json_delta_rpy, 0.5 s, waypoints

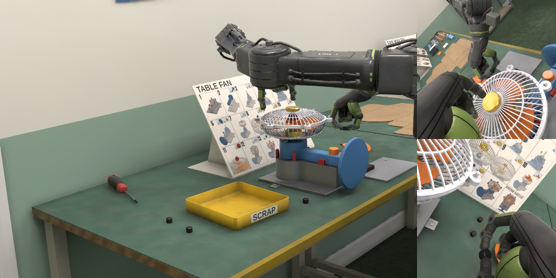R 442 -169 116, 0 0 -100, 99 -17 0, 1, tips 17 34 106, 26 57 108, 6 43 68, -10 40 60, -21 39 54. L 530 46 237, -5 -14 -99, 38 91 -14, 55, tips 15 1 124, 15 -94 125, 6 -44 74, -10 -41 66, -21 -39 59. Base. Camera -454 1348 557, 67 -70 -25, -73 -68 -5

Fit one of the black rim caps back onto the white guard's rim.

{"right": {"position": {"x": -47.6, "y": 88.8, "z": 80.6}, "rotation": {"roll": -0.6, "pitch": 0.1, "yaw": -31.4}, "grip": 0.00, "thumb": {"thumb_x": 3.5, "thumb_y": 12.1, "thumb_z": -6.3}, "index": {"index_x": -4.9, "index_y": -13.1, "index_z": -7.9}, "middle": {"middle_x": 0.0, "middle_y": 0.0, "middle_z": -3.9}, "ring": {"ring_x": 0.0, "ring_y": 1.1, "ring_z": -2.7}, "little": {"little_x": -0.1, "little_y": 1.4, "little_z": -2.1}}, "left": {"position": {"x": 0.6, "y": 1.6, "z": -0.1}, "rotation": {"roll": 0.1, "pitch": 0.0, "yaw": 0.1}, "thumb": {"thumb_x": 0.1, "thumb_y": 0.3, "thumb_z": 0.0}, "index": {"index_x": 0.1, "index_y": -0.1, "index_z": -0.1}, "middle": {"middle_x": 0.0, "middle_y": 0.0, "middle_z": 0.1}, "ring": {"ring_x": 0.0, "ring_y": 0.0, "ring_z": 0.1}, "little": {"little_x": 0.0, "little_y": 0.2, "little_z": -0.6}}}
